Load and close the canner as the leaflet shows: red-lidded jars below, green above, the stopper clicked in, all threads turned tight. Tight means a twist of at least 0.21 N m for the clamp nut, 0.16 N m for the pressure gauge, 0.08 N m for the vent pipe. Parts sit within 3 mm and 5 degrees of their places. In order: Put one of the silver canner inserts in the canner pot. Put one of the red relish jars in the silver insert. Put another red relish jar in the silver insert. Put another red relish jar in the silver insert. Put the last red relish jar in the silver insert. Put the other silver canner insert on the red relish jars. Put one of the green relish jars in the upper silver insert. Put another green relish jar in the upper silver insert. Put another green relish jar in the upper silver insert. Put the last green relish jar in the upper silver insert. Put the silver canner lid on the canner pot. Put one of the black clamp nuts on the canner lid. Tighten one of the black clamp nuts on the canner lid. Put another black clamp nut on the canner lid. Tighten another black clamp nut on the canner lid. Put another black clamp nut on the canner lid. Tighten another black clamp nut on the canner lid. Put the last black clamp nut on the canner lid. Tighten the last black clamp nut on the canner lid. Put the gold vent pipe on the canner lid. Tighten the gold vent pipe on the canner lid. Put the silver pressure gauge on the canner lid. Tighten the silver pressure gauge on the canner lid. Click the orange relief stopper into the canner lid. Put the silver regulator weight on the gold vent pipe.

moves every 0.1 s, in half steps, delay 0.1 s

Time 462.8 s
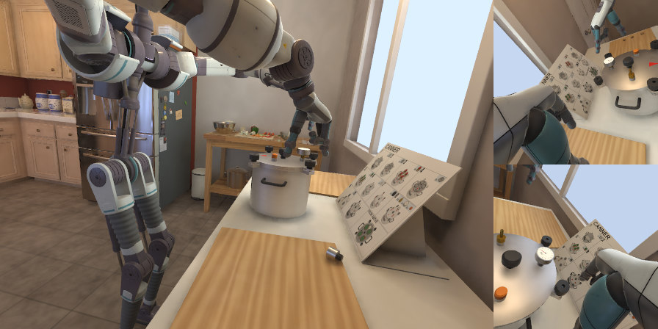C514 R548526422500600500589500545085t521486652i522629653m508554593e433447346 L569515531500600500455500589037t521481654i521403655m509445593e485442639

R506482485503496503500t500512501i499493501
R512496464507494505500t500513501i500491501
R516522447509490508500t500511500i500492500
R520546436512486511500t500511500i500494498
R523560434513486513500t500511500i500496498
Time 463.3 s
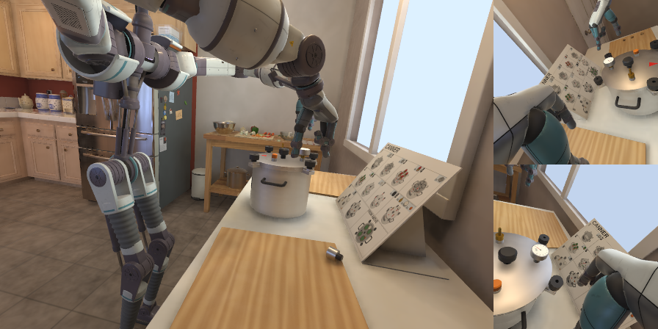C514 R551527413495600505586502551061t522503653i522614656m508554593e432452345 L569515531500600500455500589037t521481654i521403655m509445593e485442639

R524570433513486510500t500511500i500496499e519552507
R523574434513486510500t500511500i500494500e523554512
R522574432513488510500t500511500i500491500e528560518
R522572432514488507500t500509500i500489500e536562524
R523572434514488507500t500508500i500489500e543560532
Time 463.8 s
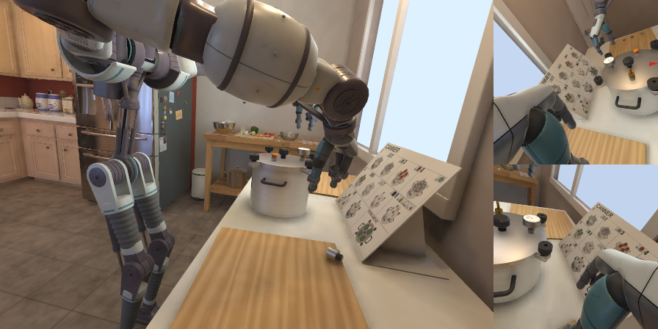C514 R556546395484597516578503562039t522519653i522604655m508554593e440468349 L570515531500600500455500589037t521481654i521403655m509445593e485442639

R521574438512488508500t500501500i500489500e550562541
R519568445511488507500t500501500i500495500e553558544
R517560452508490506500t500502500i500495500e553548547
R511554470504494505500t500501500m500500499e542540541
R506542485501498502500t500506499i500492499m500500497e526530531
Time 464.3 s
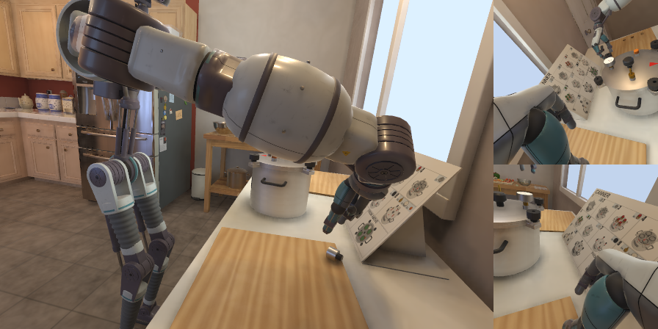C514 R560565380475593525571500570028t521524653i522592655m508554593e453483361 L570515531500600500455500589037t521481654i521403655m509445593e485442639

R500530494t500501500i500498500m500501500e514518517
R500522497t500504500i500496500m500501500
R498518501t500498500i500502500m500500502
hold
Rt500498500
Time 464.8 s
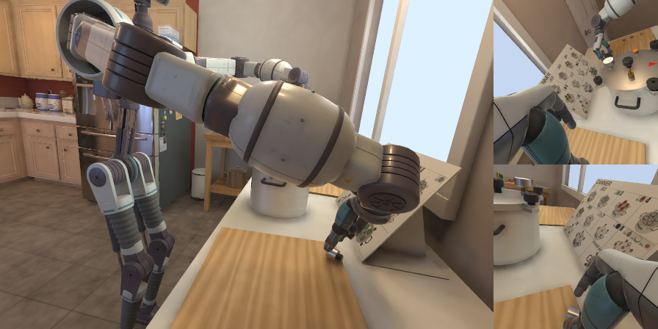C514 R561571379475593526571500570024t522527653i522589654m508554592e455486363 L569515531500600500455500589037t521481654i521403655m509445593e485442639

hold
hold
hold
R500512497500498500500t500503500i500498500
R500524497m500500499
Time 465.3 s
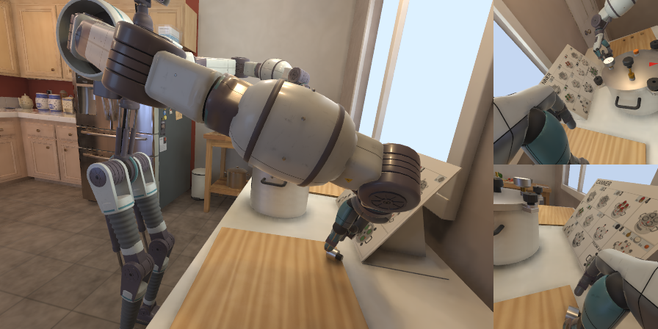C514 R561571379475593525571500570026t521526653i522590654m508554593e455487364 L569515531500600500455500589037t521481654i521403655m509445593e485442639

R502530499t500501500i499500500m500501500
R502526499t500501500i499500500
R500522500t500505499i500494499m500500499
R498516501t500500501i500499500m500500501
R500508500t500501500i500498500m501500500
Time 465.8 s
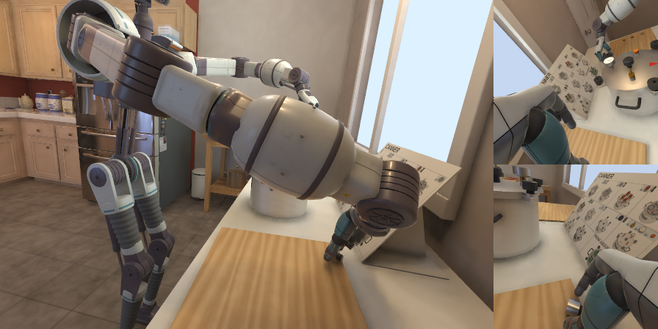C514 R561578379474593525571500571019t522530653i522587654m508554592e457491367 L570515531500600500455500589037t521481654i521403655m509445593e485442639

Rt500498501i500502501m500500501
Rt500499500
hold
Rt500502500i500498500
Rt500505500i500494500
Rt500505500
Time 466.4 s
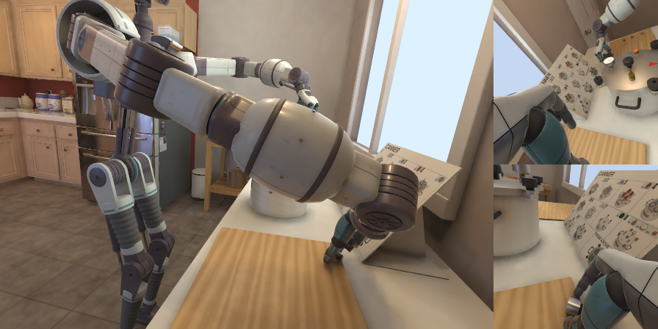C514 R561579379474593525571500571019t522531653i523586655m508554593e457491367 L569515531500600500455500589037t521481654i521403655m509445593e485442639

Rt500505500i501494500
Rt500504500i501494500
Rt500504500i501494500
Rt499504500i500494500
Rt500503499i500496499
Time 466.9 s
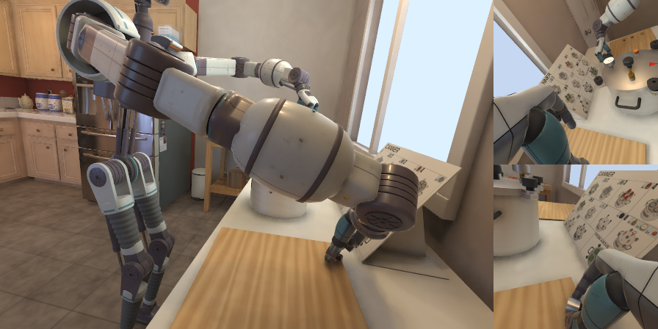C514 R561579379474593525571500571010t521536654i523579656m508554593e457491367 L569515531500600500455500589037t521481654i521403655m509445593e485442639

Rt501508498i501492497m500500497
Rt501513496i502487495m500499496
R500498500t501514496i502487496
R500492500t501515496i502487496m500500496
R500484500t502514496m500500496
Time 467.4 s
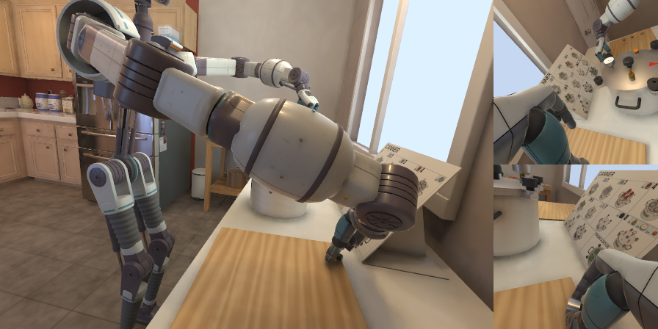C514 R561578379474593525571500571008t521537653i523578654m508554589e457491367 L570515531500600500455500589037t521481654i521403655m509445593e485442639

R500478500m500500496
R500474500m500500496
R500464500e491474484
R500450503m500500496e486466478
R496432508500500497500e476458468
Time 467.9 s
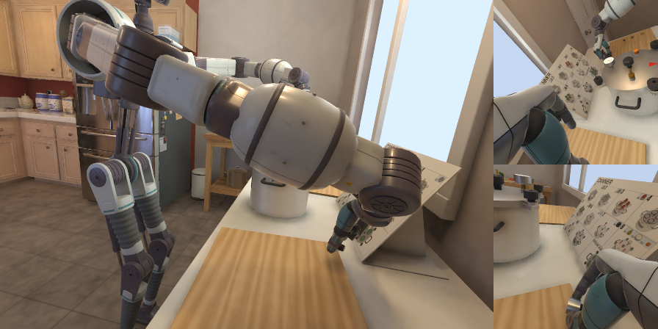C514 R561570379475593525571500571008t521537653i523578654m509554583e455485363 L570515531500600500455500589037t521481654i521403655m509445593e485442639

R494418515498498494500t503514497m500501497e464450463
R491408526494498490500e453444453
R487406540493498485500e447444453
R485406544491498484500m500501499e448446457
R486400543491498484500e452446465
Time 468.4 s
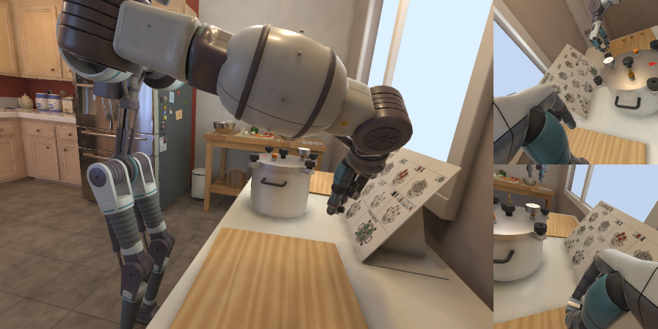C514 R559545387485597518569497572009t521537653i523578654m509555580e442470351 L570514531500600500455500589037t521481654i521403655m509445593e485442639

R486408543493498485500e460452471
R486406543491496484500e464454476
R486404546491496484500e465454480
R487406550490498482500e467454483
R480422564486496478500e467460486
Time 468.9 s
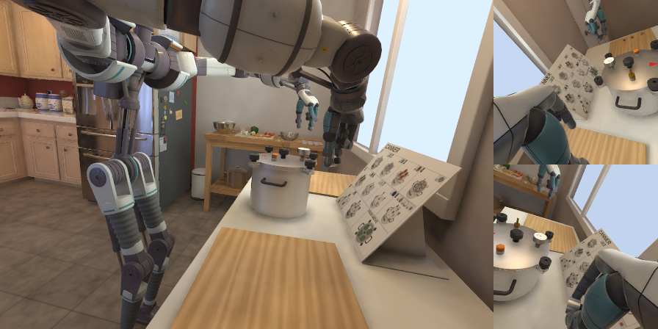C514 R556519398501600508567493574009t521537653i523578654m509556579e432457345 L570515531500600500455500589037t521481654i521403655m509445593e485442639

R475438579482494473500e467464486
R472452588480494467500e470464489
R470474595478494464500
R472482597476494465500
R472490594477494467500e504468505
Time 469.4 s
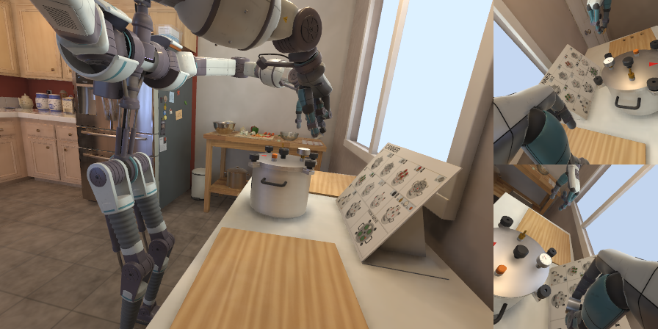C514 R550508422530595489560490579009t522537653i523578654m509556579e426448343 L569515531500600500455500589037t521481654i521403655m509445593e485442639

R474496590477494467500
R474498590475494467500
R473502593475494467500
R473502598472494463500
R473504601471494462500
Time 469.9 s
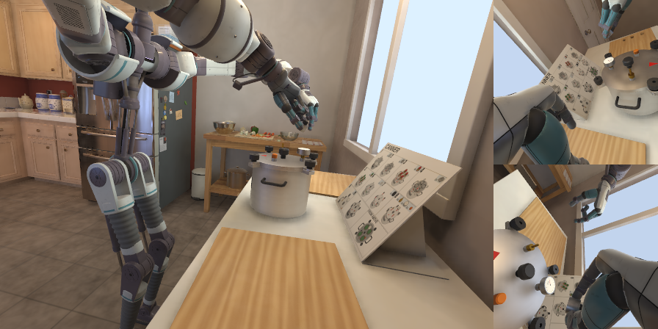C514 R544507447559576471553492585009t522537653i523578654m509556579e435450347 L569515531500600500455500589037t521481654i521403655m509445593e485442639

R472504604471496462500e586532550
R474508603469496463500e598530564
R475510601468496465500e604536577
R478522586473498468500e592542579
R484546558481500477500e566550563
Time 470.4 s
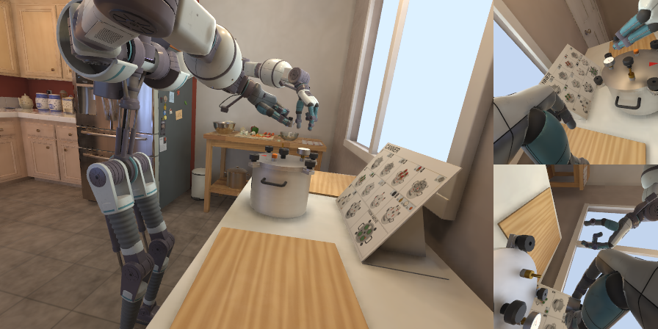C514 R538508473579543457548498588009t522537653i523578654m509556579e460459364 L570515531500600500455500589037t521481654i521403655m509445593e485442639

R492560531488500486500e539552540
R496558511e517544520
R497548500e504532507
R499532498
R500522500
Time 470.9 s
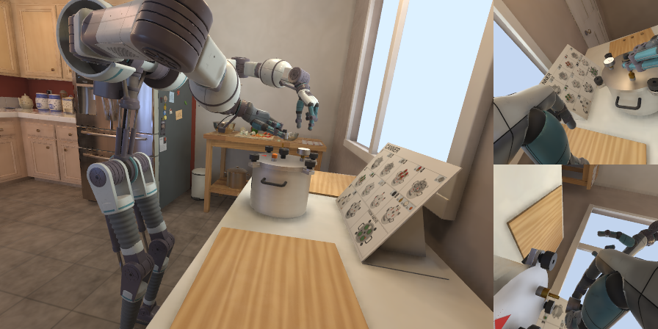C514 R536521477582536455548499587009t522537653i523578654m509556579e465470369 L570515531500600500455500589037t521481654i521403655m509445593e485442639

hold
hold
hold
hold
R498502504
R496502508503500500500
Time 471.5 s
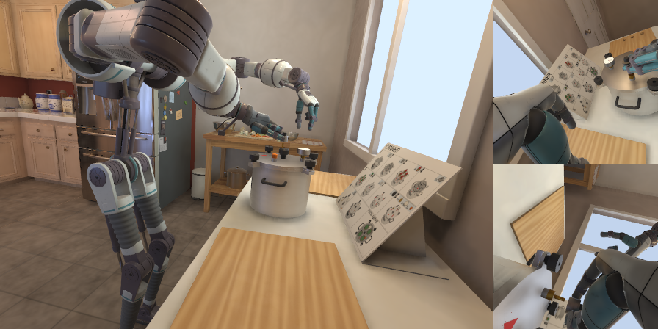C514 R537523478582536455548499588009t522537653i523578654m509556579e465471370 L569515531500600500455500589037t521481654i521403655m509445593e485442639

hold
hold
hold
R500506500502500499500
R500510500503500497500
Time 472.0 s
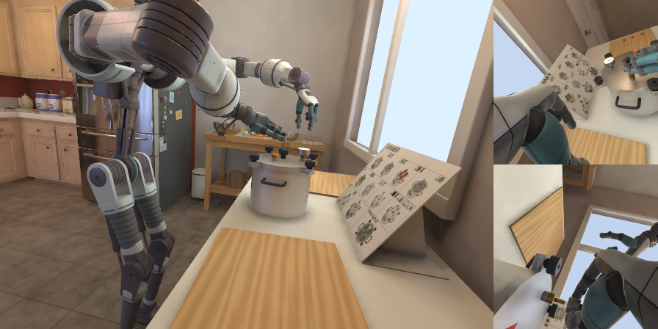C514 R536523479582537456548498587009t522537653i523578654m509556579e465472370 L569515531500600500455500589037t521481654i521403655m509445593e485442639

R500512500
R500512500
R500514500
R498516501
R498516501
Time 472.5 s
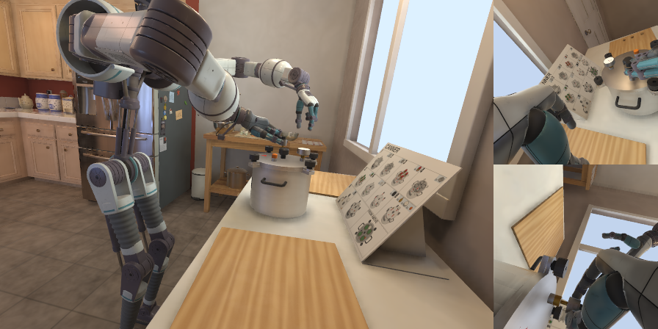C514 R536527479582536456548497587009t522537653i523578654m509556579e464475370 L569515531500600500455500589037t521481654i521403655m509445593e485442639

R500514500
R500508500e501498502
hold
hold
hold
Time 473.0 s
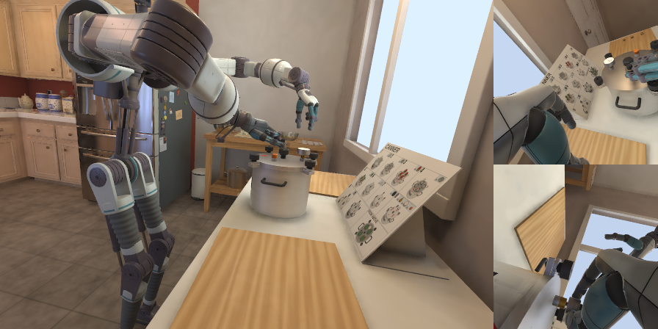C514 R536529479582536456548497587009t521537653i523578654m509556579e465476370 L569515531500600500455500589037t521481654i521403655m509445593e485442639

R502486499t501507498i501494498
R502468499t501500500i500499500
R496446493503500503500t500499500i500501500
R489436481504500507500e481448474
R473450452509500516500t500499500i500501500e449442446
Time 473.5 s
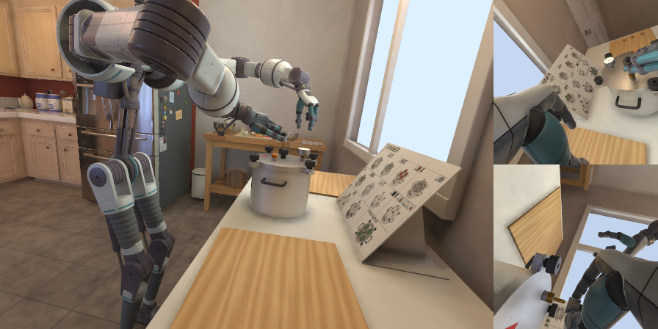C514 R535519477581539457548497588012t522535653i523580655m509556579e462469367 L570515531500600500455500589037t521481654i521403655m509445593e485442639

R457468424516502526500e412450420
R450484406520502530500t499495500i499504500m500500501e386458408
R449492402520502533500t500492500i499508500m500501504e374458412
R449494402520502533500t500492500i499509500m500498508e365462423
R452492405520502533500t500495500m500500507e360462432
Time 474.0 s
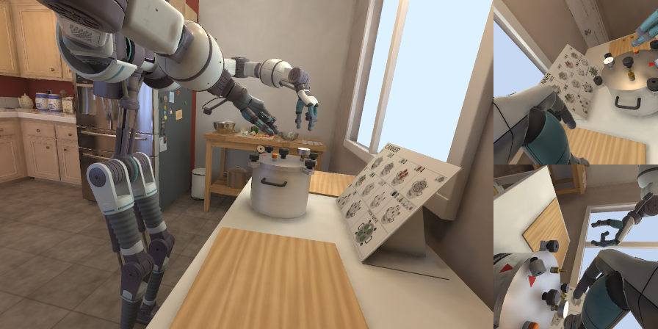C514 R522515453567565464550496587023t522528653i522587655m509555583e432457345 L569515531500600500455500589037t521481654i521403655m509445593e485442639

R452496405520504533500m500500507e362468444
R450496403521504535500m500500506e363476455
R452496402521502535500m500499505e368484467
R452496402520502533500m500500502e377492478
R452496402518504534500m500500501
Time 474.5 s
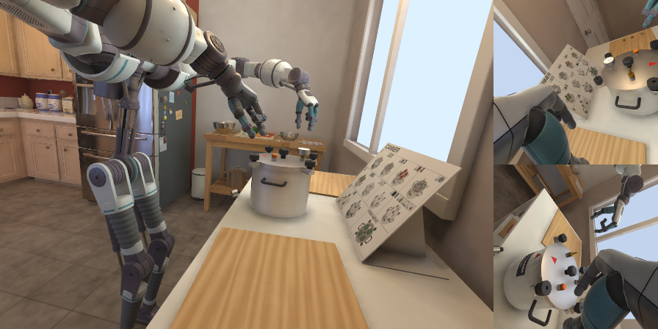C514 R507515428544587477553496585026t521526653i522590655m509554592e395452334 L569515531500600500455500589037t521481654i521403655m509445593e485442639

R453496404520504536500m500500501
R454498405520504536500
R457498405518502534500
R460498411516502531500
R463500422513502528500
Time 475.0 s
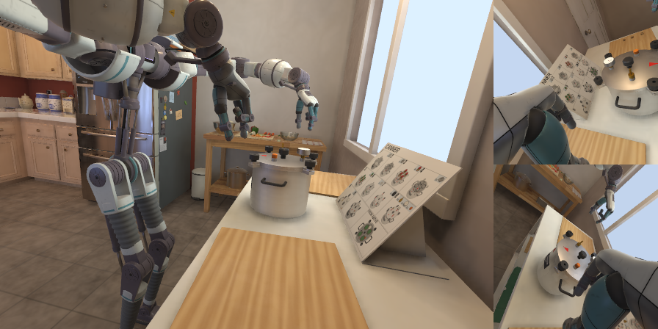C514 R494515403516598492556497583026t521526653i522590655m509554593e373457332 L569515531500600500455500589037t521481654i521403655m509445593e485442639

R469500435512502524500
R475500448508502519500
R482502463506500516500
R489502475503500510500
R496502485
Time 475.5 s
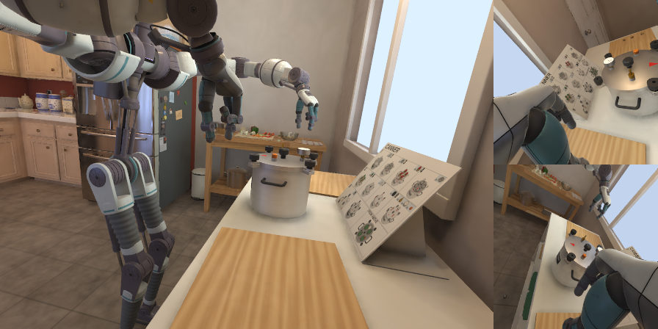C514 R487514391502600500557499582026t521526653i522590655m509554593e367458333 L569515531500600500455500589037t521481654i521403655m509445593e485442639

R498502494500500503500
hold
hold
hold
hold
